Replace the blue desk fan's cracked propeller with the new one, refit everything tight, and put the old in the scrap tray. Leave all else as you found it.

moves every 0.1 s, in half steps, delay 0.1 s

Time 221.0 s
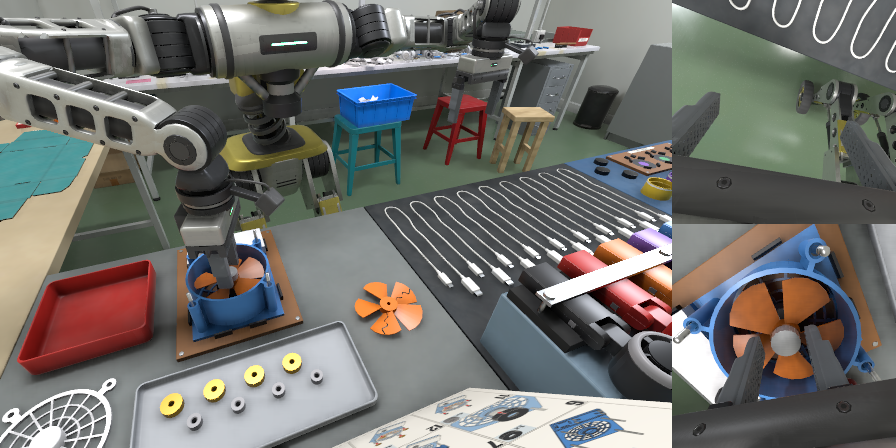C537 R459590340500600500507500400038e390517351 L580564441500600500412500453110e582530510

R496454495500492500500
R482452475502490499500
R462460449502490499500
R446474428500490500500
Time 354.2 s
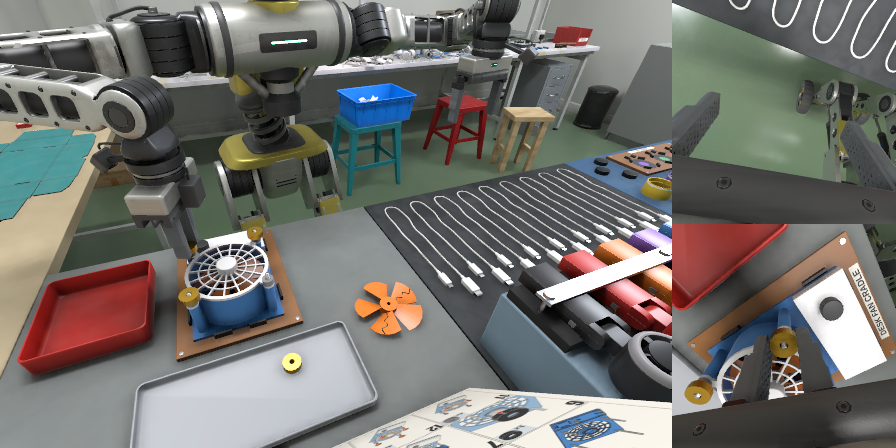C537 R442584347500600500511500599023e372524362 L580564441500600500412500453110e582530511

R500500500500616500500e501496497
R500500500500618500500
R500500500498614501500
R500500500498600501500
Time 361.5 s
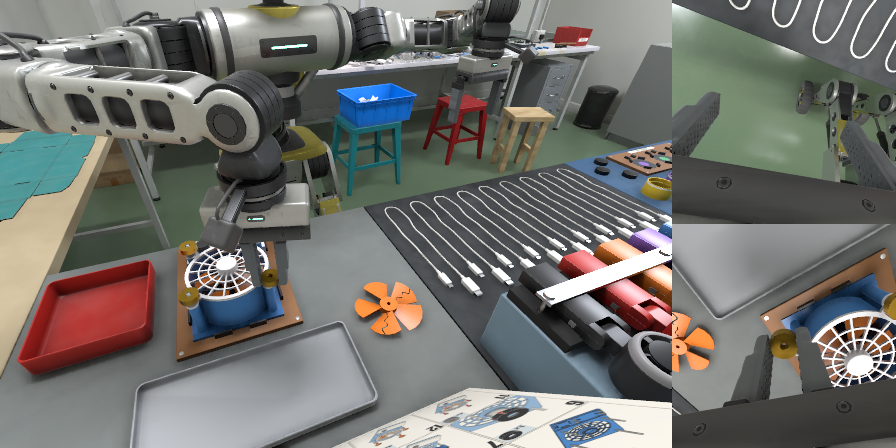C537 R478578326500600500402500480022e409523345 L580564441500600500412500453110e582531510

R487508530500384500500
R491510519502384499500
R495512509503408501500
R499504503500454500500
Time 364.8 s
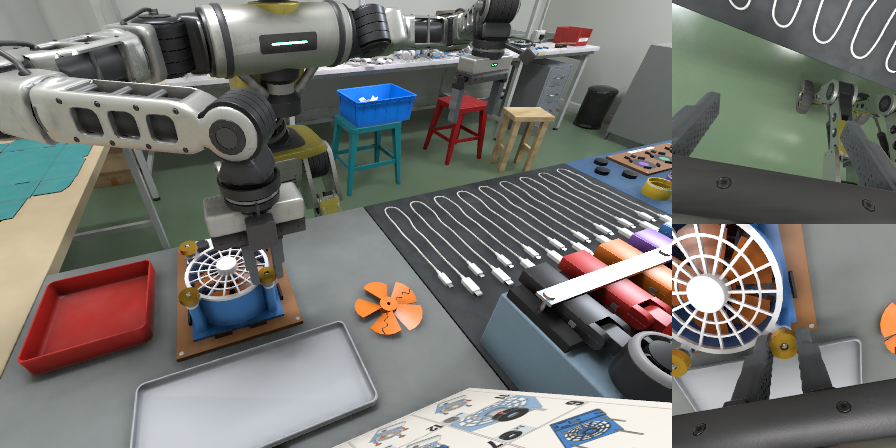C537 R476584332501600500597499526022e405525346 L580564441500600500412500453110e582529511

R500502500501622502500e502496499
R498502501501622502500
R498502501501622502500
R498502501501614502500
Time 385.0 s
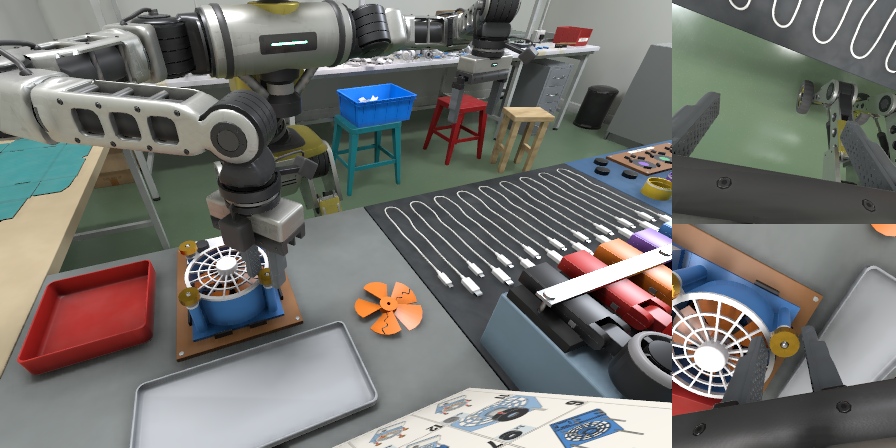C537 R476584332500600500592500462031e405525345 L580564441500600500412500453110e582530511

R500500500500380500500
R500500500500378500500
R500500500502378499500
R500500500502378499500
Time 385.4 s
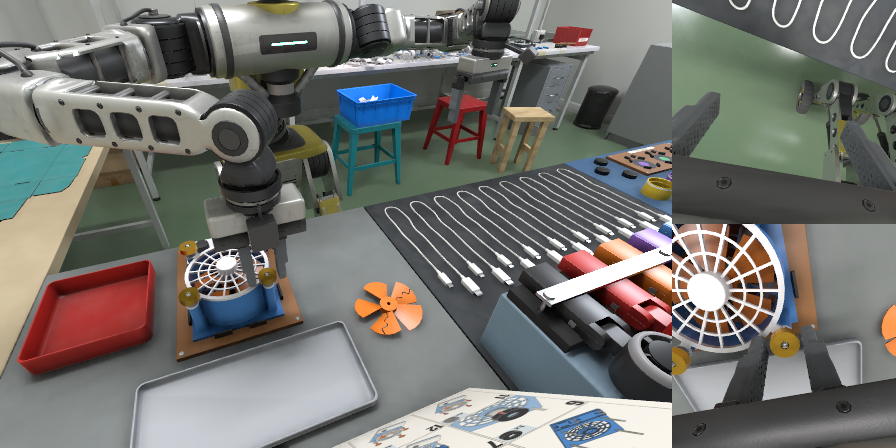C537 R476584332500600500587501549031e405526345 L580564441500600500412500453110e582530511

R500500500502378499500e497492499
R500500500500378500500
R500500500500380500500
R500500500502380499500
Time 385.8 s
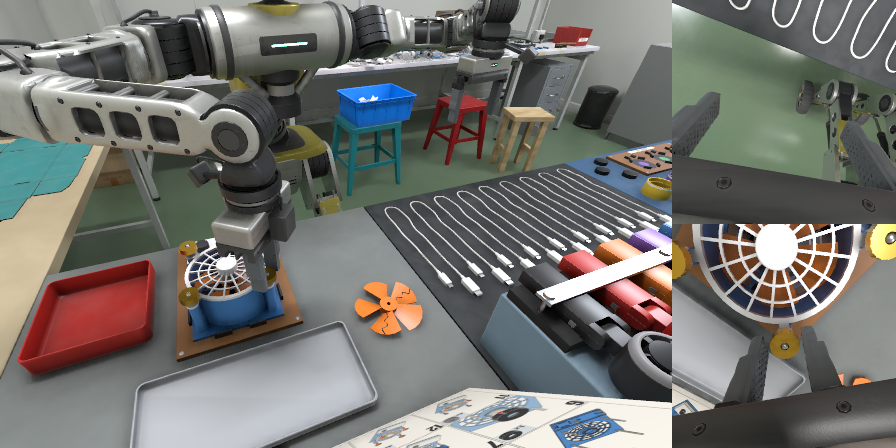C537 R476584332499600500517500599031e405525345 L580564441500600500412500453110e582530511

R500500500502378499500
R500500500502378499500
R500500500500378500500e500494500
R500500500500378500500
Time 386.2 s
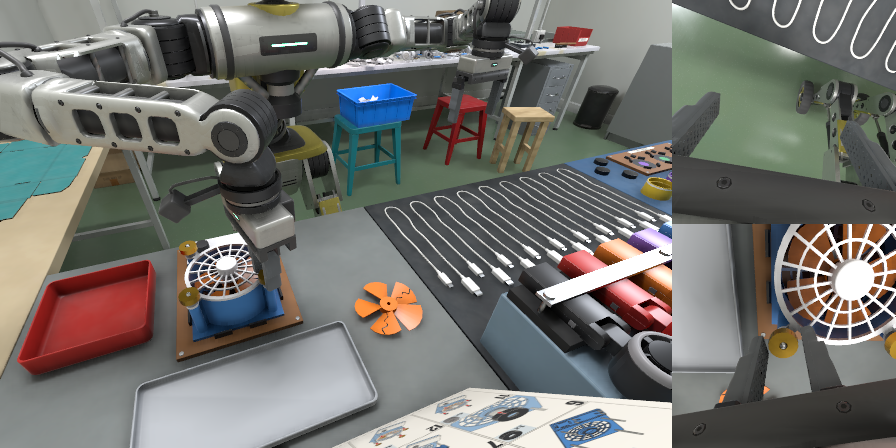C537 R476584332500600500434500575031e405526345 L580564441500600500412500453110e582530510

R500500500500378500500
R500500500502380499500
R500498500502380499500
R500500500502378499500
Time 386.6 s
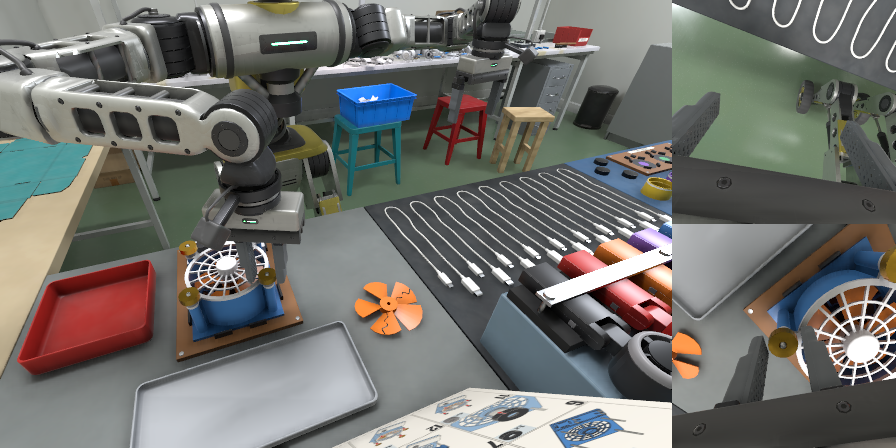C537 R476584332500600500401500484031e405525345 L580564441500600500412500453110e582529511

R500502500500378500500
R499500498500378500500e502496499
R500500500500386500500
R500500500500428500500
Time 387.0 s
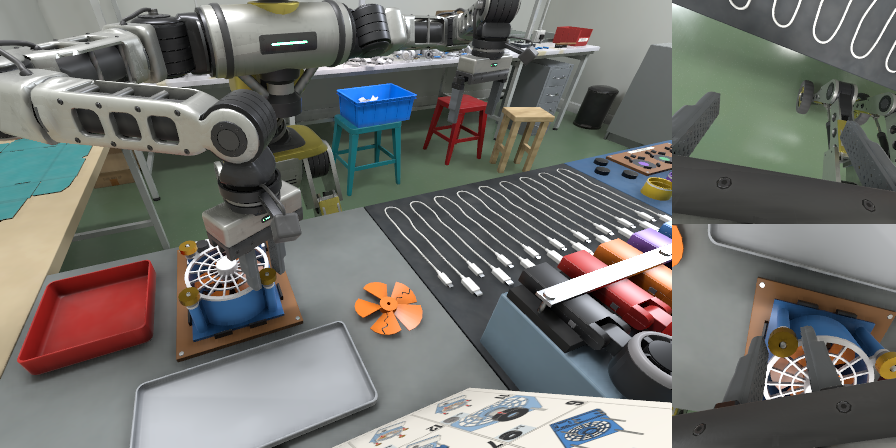C537 R476584331500600500441500419031e405525345 L580564441500600500412500453110e582530511

R500500500500474500500
hold
hold
R500500500500512500469
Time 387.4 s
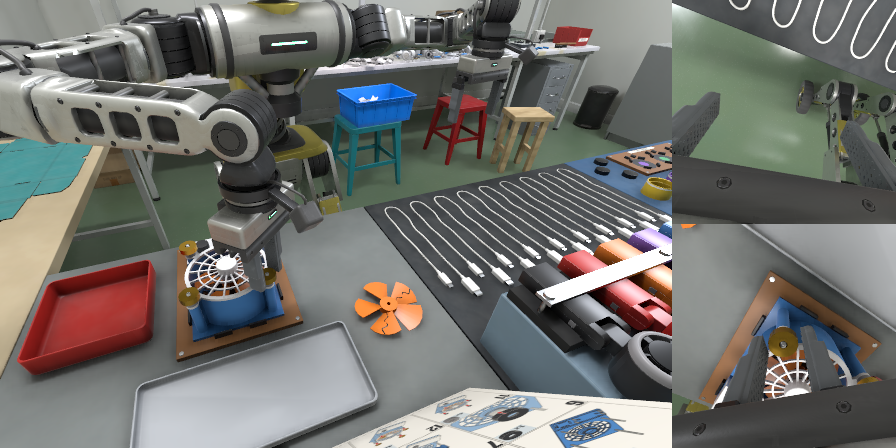C537 R476584332500600500460500409031e405525345 L580564441500600500412500453110e582530511

R500500500500530500500
R500500500500564500500
R500500500500596500500
R500500500500614500500e502496499
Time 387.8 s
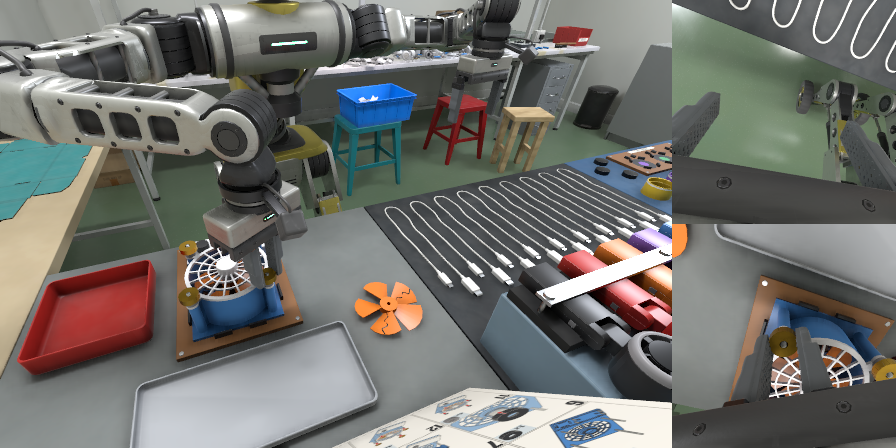C537 R476584332500600500432500427022e405525345 L580564441500600500412500453110e582530511

R500500500500618500500
R499500498498616501500
R499500498498616501500
R499500498498618501500
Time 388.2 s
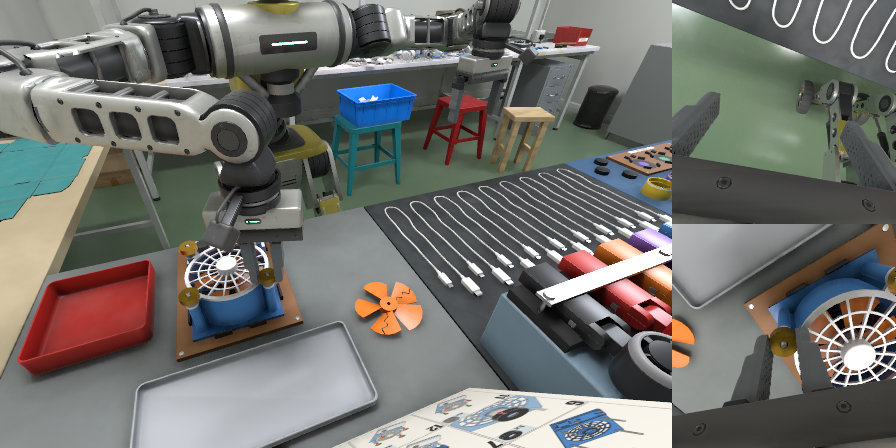C537 R476584332500600500400500504022e405525345 L580564441500600500412500453110e582530511

R499500498500618500500e502496499
R497500499500616500500
R497500499498616501500
R497500499499618503500
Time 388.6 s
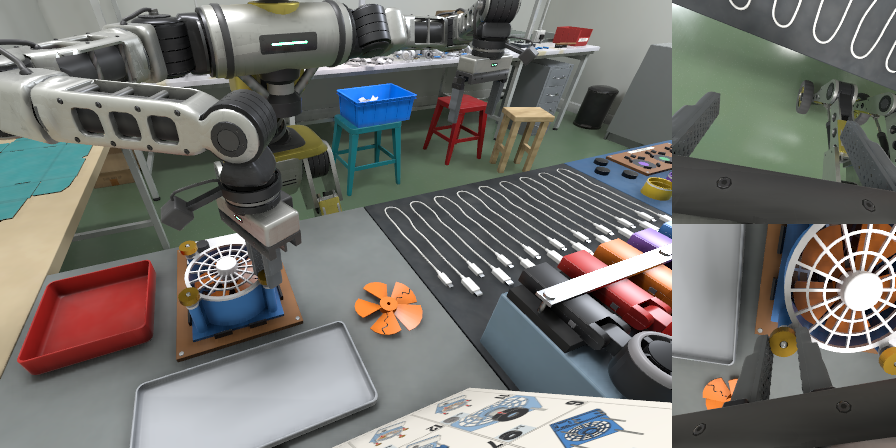C537 R476584332501600500438500578022e405525345 L580564441500600500412500453110e582530511

R497500499501618502500
R497500499500616500500
R498500501500616500500e502496499
R496500502501618502500
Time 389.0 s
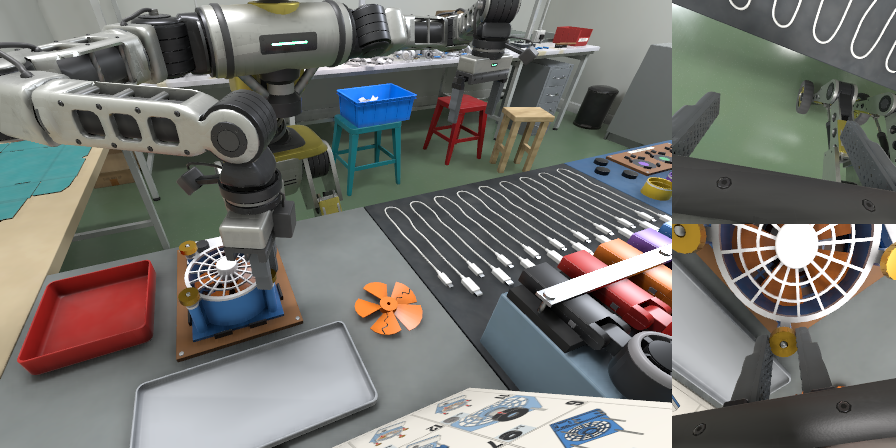C537 R476584331501600500519500598022e405526345 L580564441500600500412500453110e582530511

R496500502501618502500
R496500502501618502500
R498500501501614502500
R498500501501602502500
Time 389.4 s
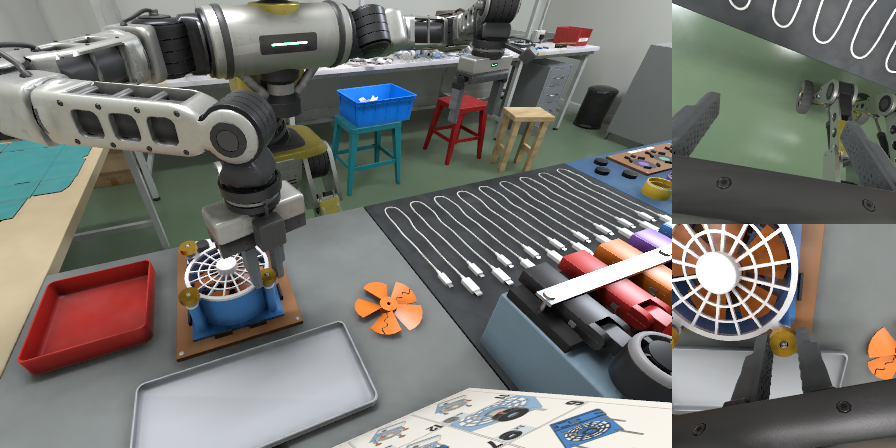C537 R476584331501600500586500550022e405526345 L580564441500600500412500453110e582530511

R498500501501588502500
R498500501501580502500e502494499
R498500501500580500500
R498500501498580501500
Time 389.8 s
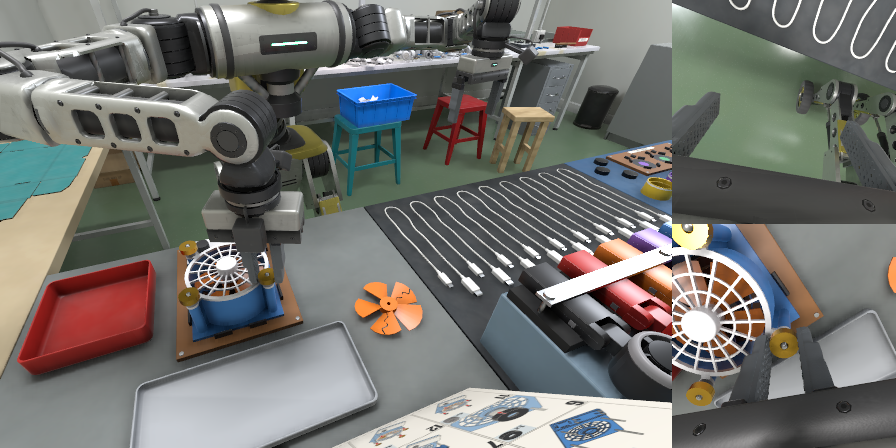C537 R476584332500600500600500490024e405526345 L580564441500600500412500453110e582530511

R498500501498578501500
R497500499501576502500
R497500499501570502500
R498500501501546502500
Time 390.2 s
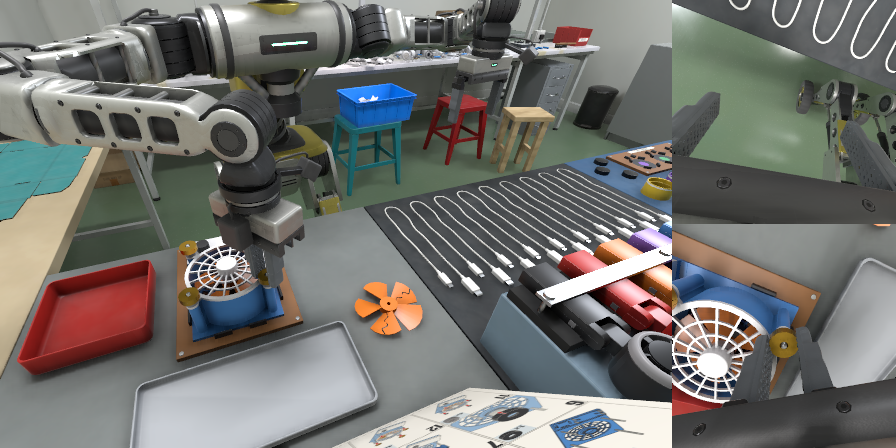C537 R476584331500600500579500439023e405526345 L580564441500600500412500453110e582530511

R498500501500520500500
hold
hold
R498500501500514500500
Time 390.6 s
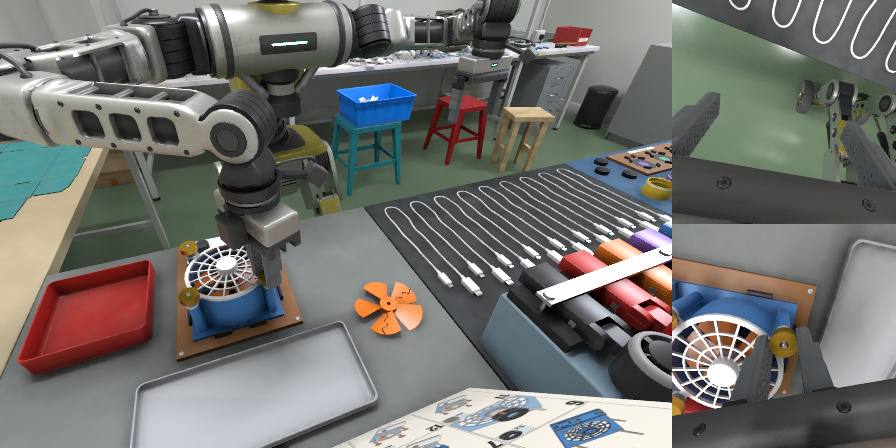C537 R476584331500600500570500429023e405526345 L580564441500600500412500453110e582530511

R498500501500526500500
R498500501501534502500
R501500502501538502500
R501500502500540500500
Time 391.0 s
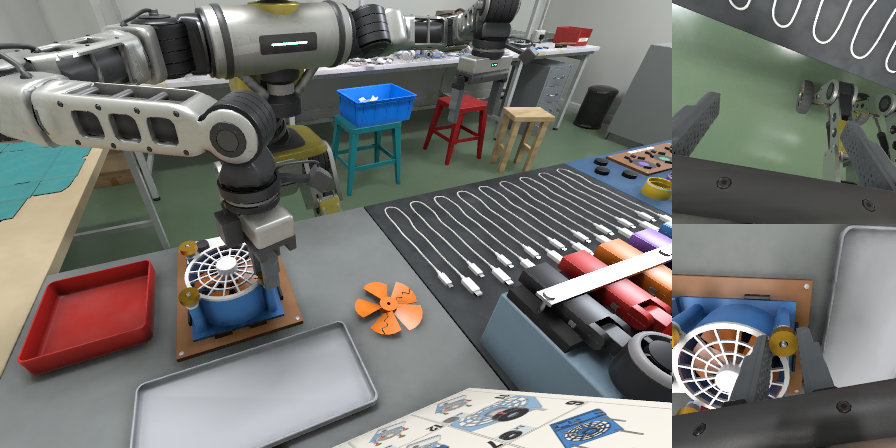C537 R476584331500600500556500417024e405526346 L580564441500600500412500453110e582530511

R500500500500538500500
R498500501500524500500
hold
hold
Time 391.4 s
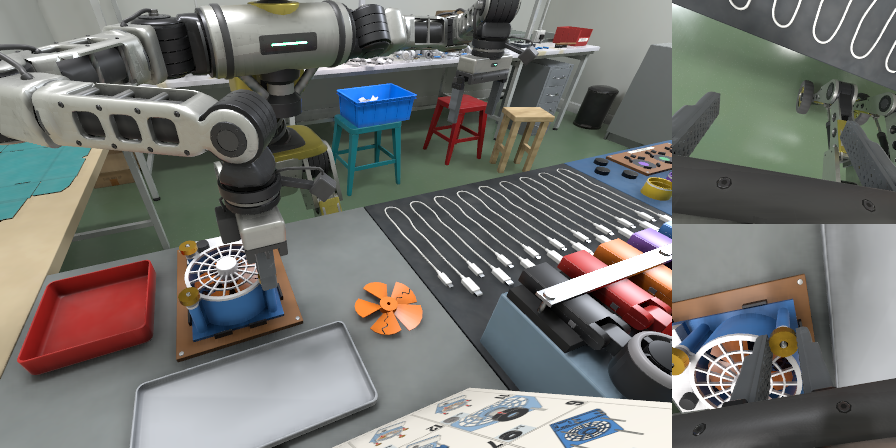C537 R476584331500600500537500407023e405526345 L580564441500600500412500453110e582530511

R500500500500512500500
R500500500500526500500
R500500500500544500500e502492499
R500500500500552500500
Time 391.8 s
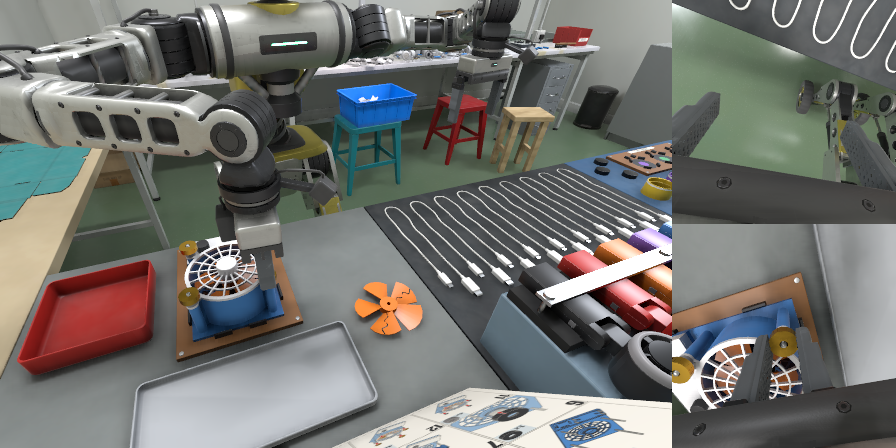C537 R476584331500600500525500403022e405526346 L580564441500600500412500453110e582530511

R500500500500538500500
hold
hold
hold
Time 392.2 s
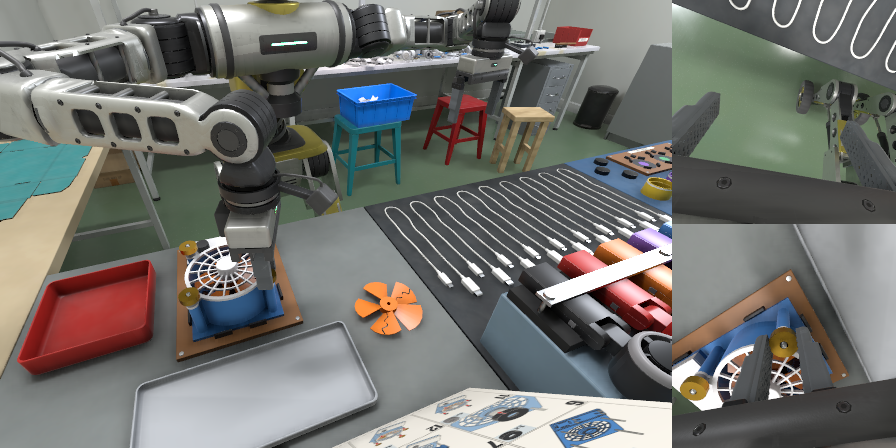C537 R476584331500600500505500400023e405525345 L580564441500600500412500453110e582530511

R500500500500504500514
R500500500500504500512
hold
hold
R501488502501492502500
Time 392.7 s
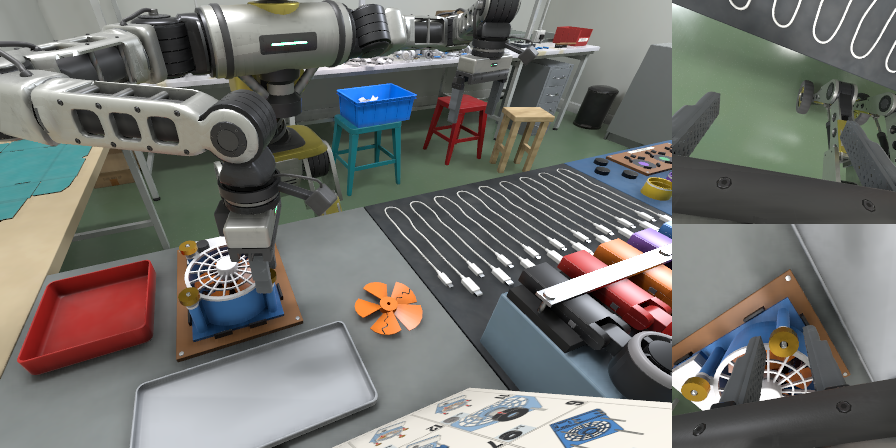C537 R476584331500600500503500400035e405525345 L580564441500600500412500453110e582530511

R504466500500476504500
R527456501498448510500
R561466503494418516500
R591484503491398519500
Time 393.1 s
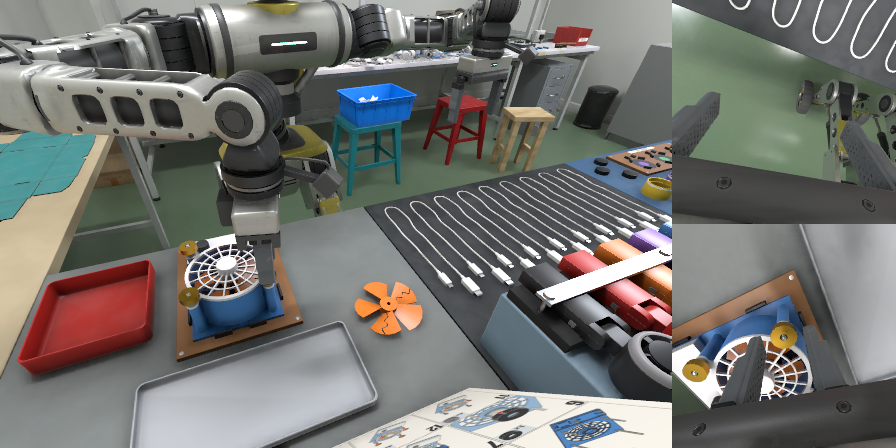C537 R479578332495600498530500405035e414522344 L579564441500600500412500453110e582530511

R611498503487392519500
R617510502482392515500
R619524501481392511500
R610544501480392505500
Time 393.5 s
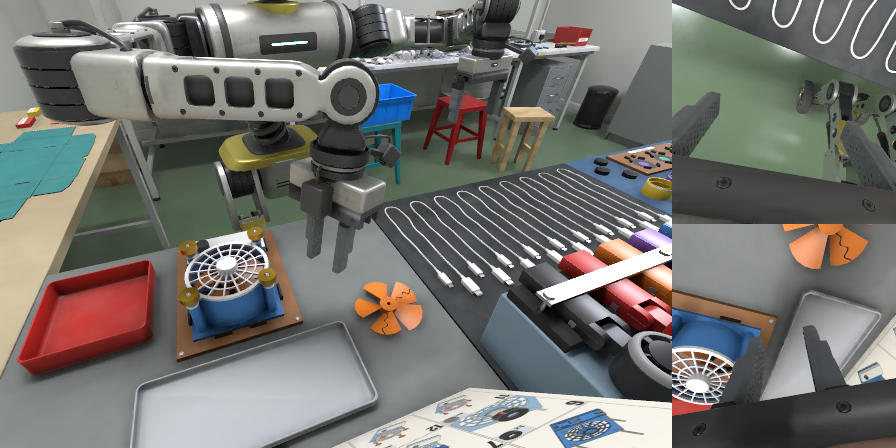C537 R500577332489598484584500446035e434521345 L580564441500600500412500453110e582530511

R596568498478390501500
R572576498477390497500e511524504
R544568500479392492500 Le500504500
R521546502485416491500
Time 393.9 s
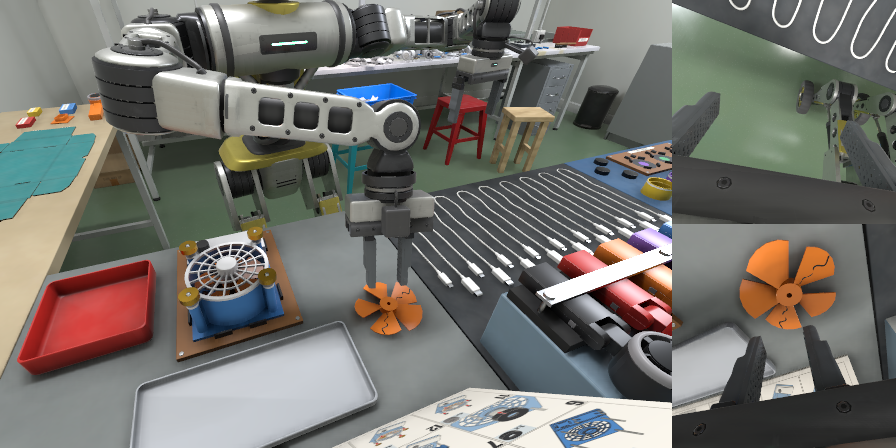C537 R521591332511593465595501533035e443526347 L580564441500600500412500453110e582530511

R504522500493456494500
hold
R500500500499500498500
hold
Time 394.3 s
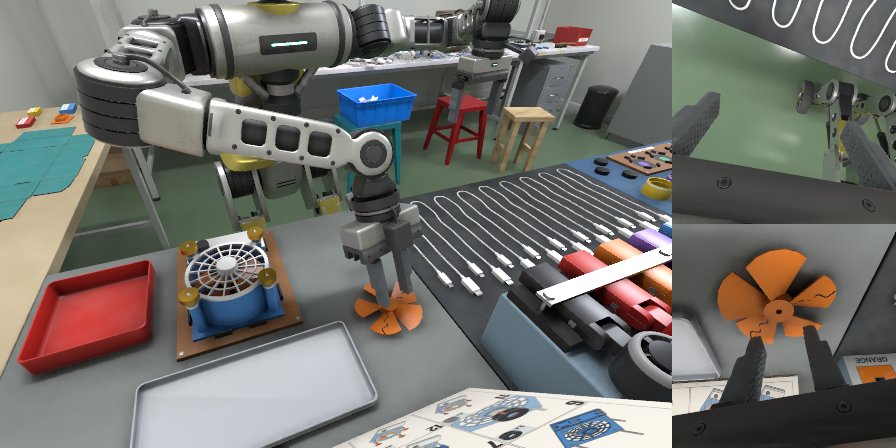C537 R523595332524591466581501559035e440527346 L580564441500600500412500453110e582530510

hold
R498512501500498500500
R498522501
R498530501
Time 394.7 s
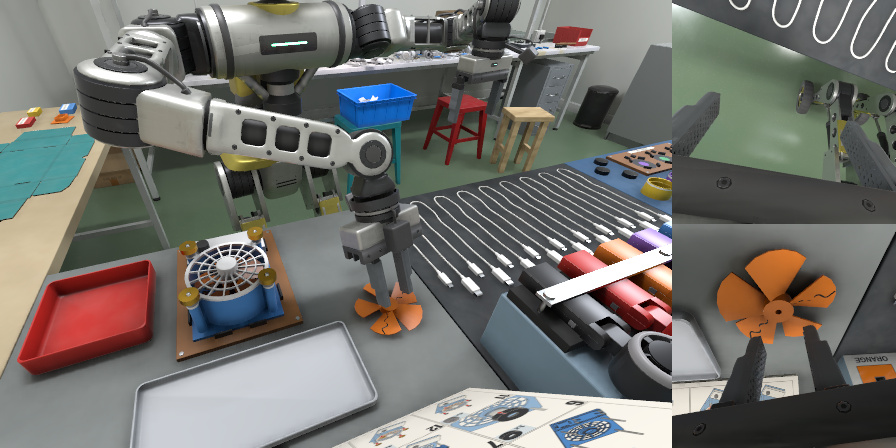C537 R523596332524591465581500558035e440528346 L580564441500600500412500453110e582530510

R500528500
R500518500
hold
hold
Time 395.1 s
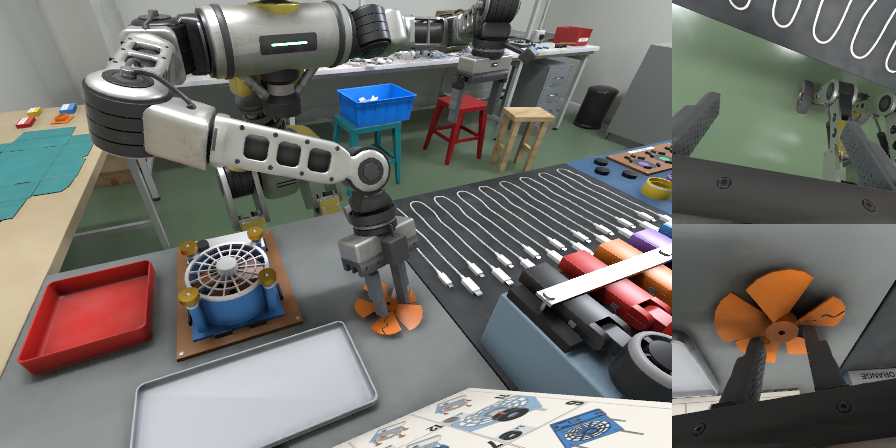C537 R522601332525591466581500559035e440531346 L580564441500600500412500453110e582530510

R500500500500500500465
hold
hold
hold
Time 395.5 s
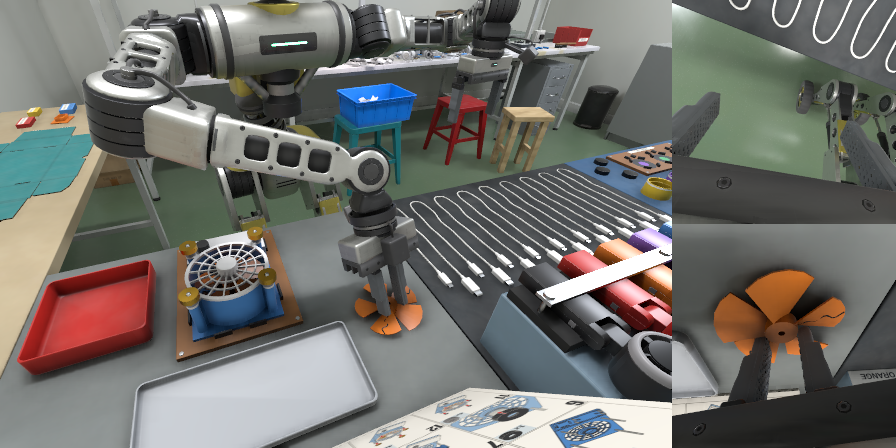C537 R523601332525591465581500559025e440531346 L580564441500600500412500453110e582530510

R500496500
R495474498500506500500
R486446498500510500500
R462424498500512500500
R435416497500512500500
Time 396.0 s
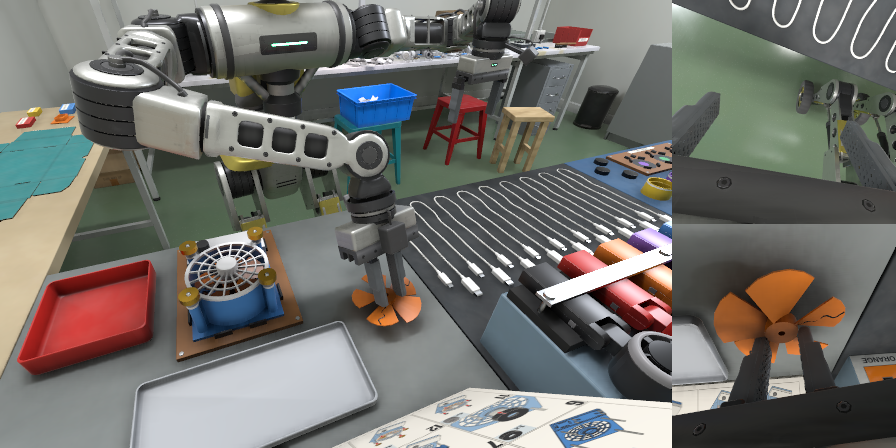C537 R520594332523590464584500555025e439528346 L580564441500600500412500453110e582530510

R408426495502512499500e412450489
R395442495502512499500
R386460495501514502500
R381472494501514502500
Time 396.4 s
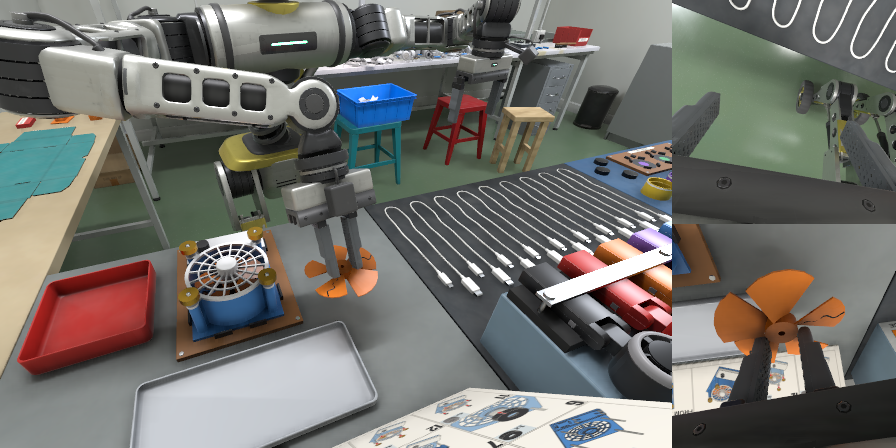C537 R501579331521590462588499547025e421518344 L580564441500600500412500453110e582530511

R379480495501512502500
R377486494501512502500
R375492495501512502500e385498541
R375496495501512502500
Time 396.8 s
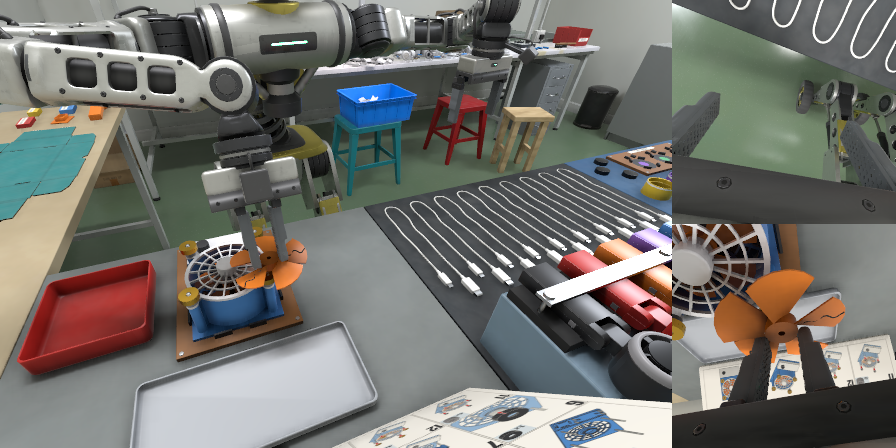C537 R475575330517590461592500539025e397517348 L580564441500600500412500453110e582530511

R375500495501514502500
R375504495501514502500
R377506494500512500500
R378510496500512500500
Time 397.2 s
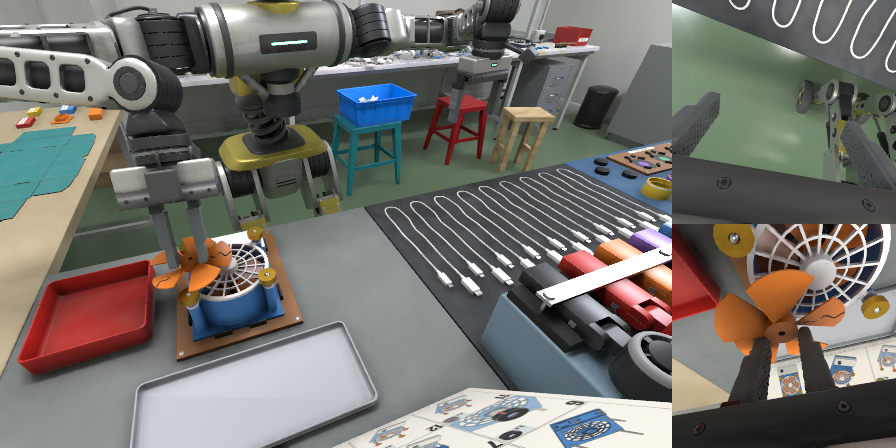C537 R448575329513591460595500530025e373520361 L580564441500600500412500453110e582530511

R379516495501512502500
R381524494501514502500
R388538496500514500500e450524597
R402550496500512500500e463522583
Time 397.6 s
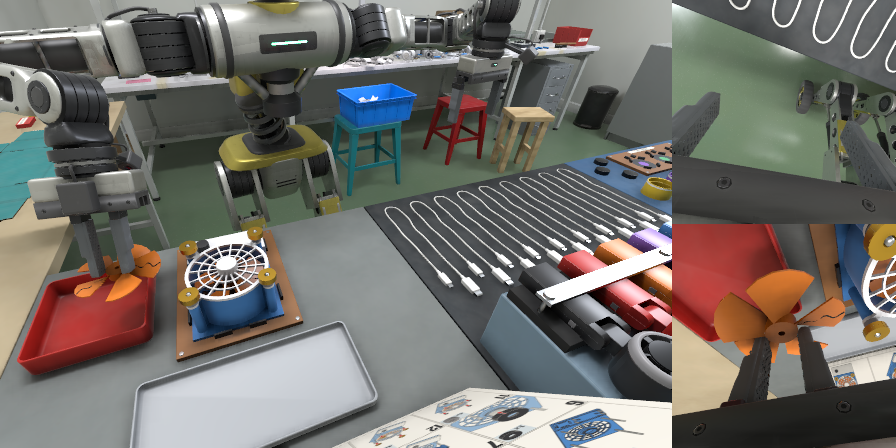C537 R420580328508591459598500519025e353526388 L580564441500600500412500453110e582530511

R433554497500512500500
R464550499500512500500
R487532499
hold
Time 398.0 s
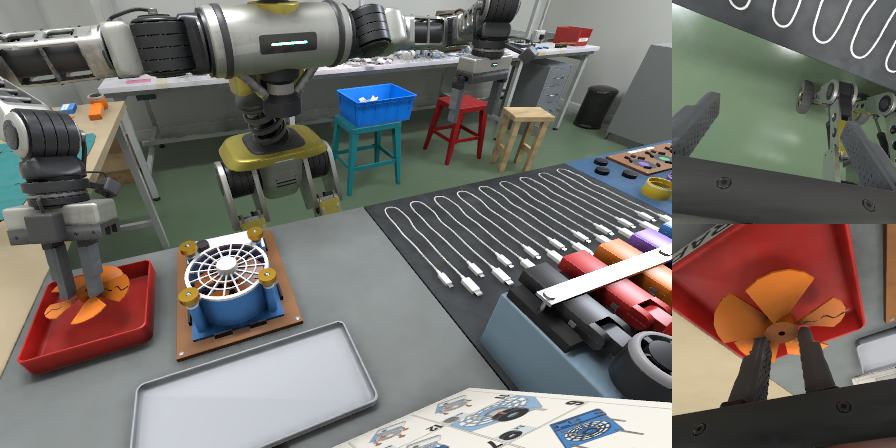C537 R410590328506591458599500512025e351528394 L580564441500600500412500453110e582530511

hold
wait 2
R502500499
hold
R502500499
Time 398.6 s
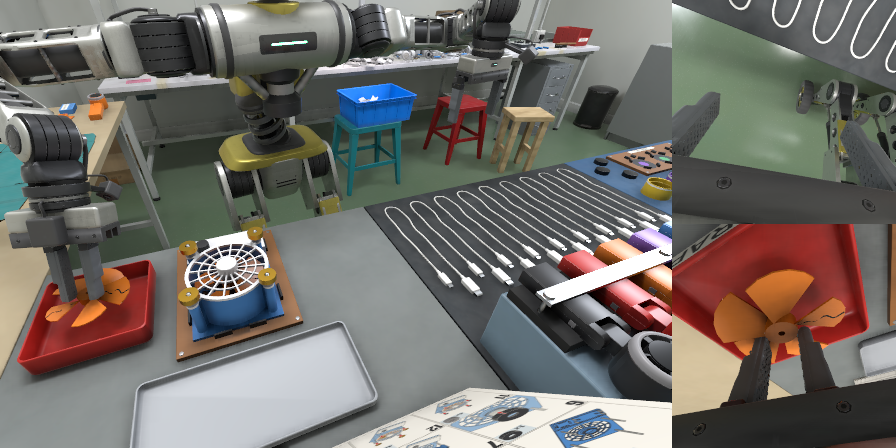C537 R410590328506591458599500512025e351527394 L580564441500600500412500453110e582530511

hold
hold
hold
R500512500
R500526500
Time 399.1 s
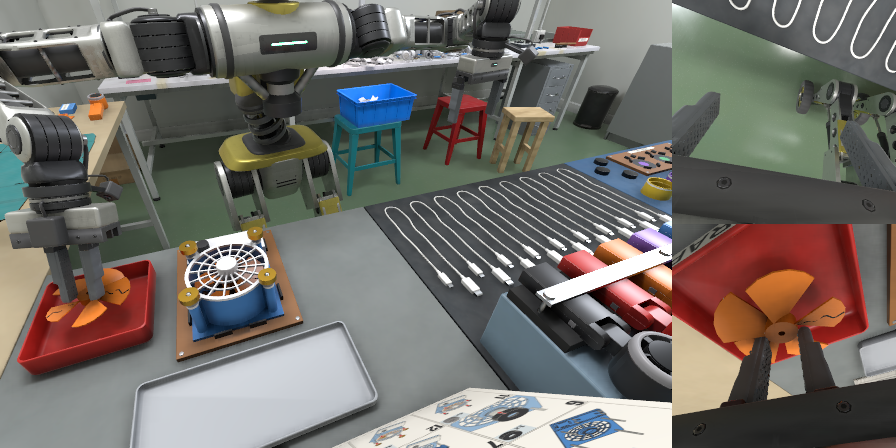C537 R410590328506591458599500512025e351527394 L580564441500600500412500453110e582530511

R500542500
R500548500
R498538501
R500520500
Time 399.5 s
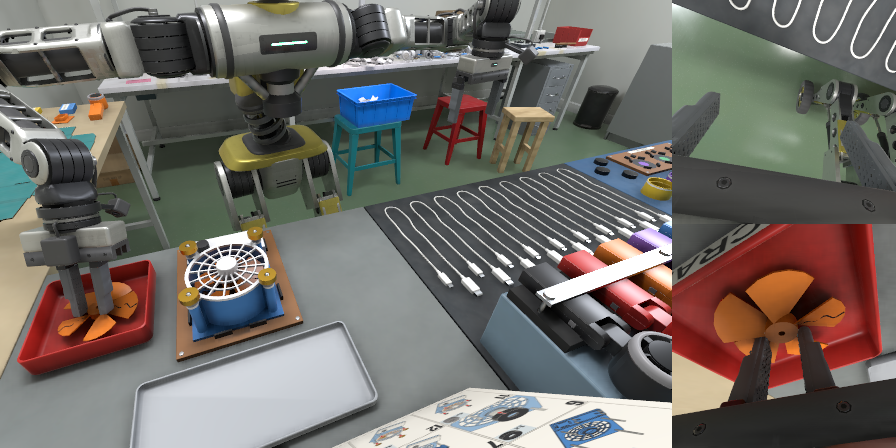C537 R410599328506591458599500512025e352527391 L580564441500600500412500453110e582530511

hold
R500502500500502500500
hold
hold
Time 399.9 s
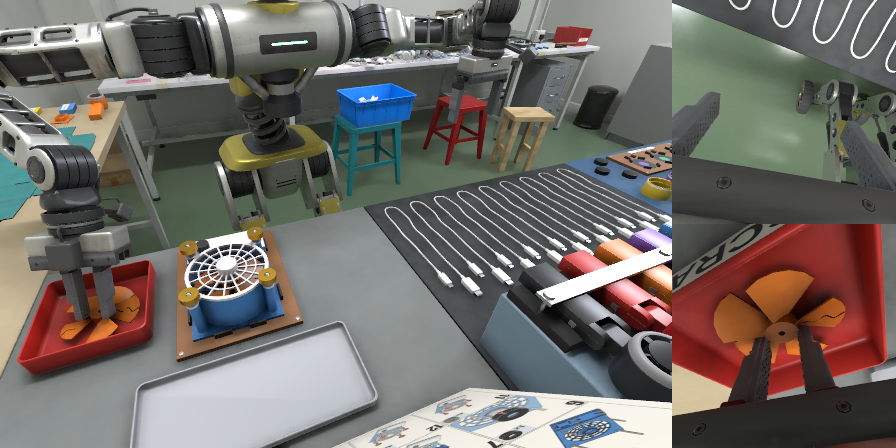C537 R410600328505590458599500512025e352527390 L580564441500600500412500453110e582530511

R500502500500500500515
hold
hold
hold
